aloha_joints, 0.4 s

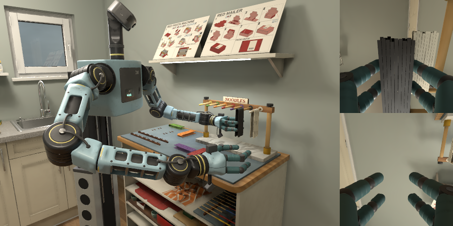R joints 18 56 -39 93 1 22 -37, 587 -211 1092, 75 66 0, -66 75 0, 36, tips 18 -26 131, 19 26 131, -19 26 131, -19 -26 131. L joints -4 39 -7 96 -41 23 -13, 573 262 1069, 86 -52 1, 52 86 1, 34, tips 18 25 131, 19 -25 131, -19 -25 131, -19 25 131. Torso joints 841. Base. Camera 584 -904 1368, -30 93 -20, 95 30 -2
[-0.077, 0.676, -0.118, 1.668, -0.708, 0.400, -0.224, 0.31, 0.018, 0.025, 0.131, 0.019, -0.025, 0.131, -0.019, -0.025, 0.131, -0.019, 0.025, 0.131, 0.312, 0.977, -0.673, 1.624, 0.017, 0.381, -0.646, 0.32, 0.018, -0.026, 0.131, 0.019, 0.026, 0.131, -0.019, 0.026, 0.131, -0.019, -0.026, 0.131, 0.841, 0.000, 0.000, 0.000]

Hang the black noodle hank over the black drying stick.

[0.031, 0.687, -0.107, 1.491, -0.685, 0.514, -0.227, 0.18, 0.018, 0.020, 0.130, 0.019, -0.018, 0.129, -0.019, -0.017, 0.129, -0.019, 0.018, 0.129, 0.311, 0.978, -0.672, 1.625, 0.017, 0.382, -0.646, 0.32, 0.019, -0.026, 0.132, 0.019, 0.026, 0.131, -0.019, 0.026, 0.131, -0.019, -0.026, 0.131, 0.841, 0.000, 0.000, 0.000]
